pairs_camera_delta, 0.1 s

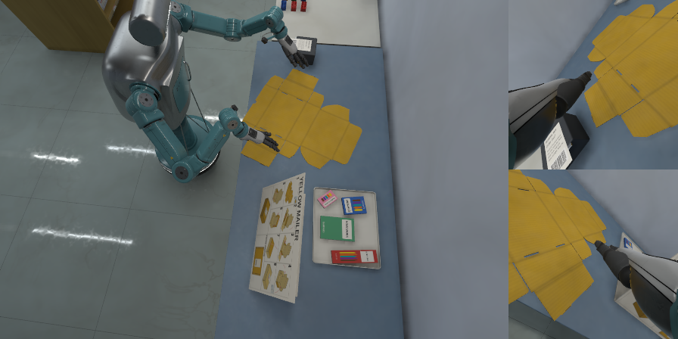R -1 -109 1148, -8 34 94, 98 21 1, 29, tips 56 104 74, 27 143 97, 4 153 102. L 158 -540 1305, -7 31 95, -91 -41 7, 28, tips 55 -104 75, 27 -141 101, 4 -153 102. Base. Camera 1920, -3 -35 -93

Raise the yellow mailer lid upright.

R: position x=+8 y=+7 z=+28 rotation rx=+0.3 ry=-0.7 rz=+1.3 thumb thumb_x=-1 thumb_y=-1 thumb_z=+0 index index_x=+0 index_y=+0 index_z=+0 middle middle_x=+0 middle_y=+0 middle_z=+0 | L: position x=+30 y=+21 z=+17 rotation rx=+0.5 ry=-1.2 rz=-0.6 index index_x=+0 index_y=-3 index_z=-4 | base forward=+0 left=+0 turn_left=+0.0
